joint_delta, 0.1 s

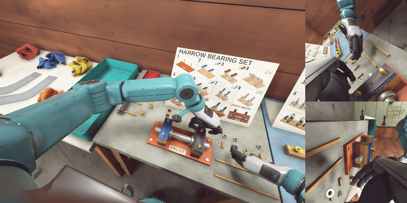R joints 31 76 -65 125 31 -9 -35, 412 -225 70, 75 5 -65, -4 100 3, 46, tips 15 16 124, 21 77 125, 4 78 125. L joints 67 16 -75 91 72 -60 -21, 434 -63 97, 5 0 -100, -3 100 -1, 24, tips 17 -20 109, 16 -75 111, 6 -43 76. Torso joints 351. Base. Camera 126 28 564, 61 24 -75, 36 -93 0

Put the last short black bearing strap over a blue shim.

R500500500500500500500501t500500500i500499500m500500500 L500500500500500500500545t502526515i502473514m498461546
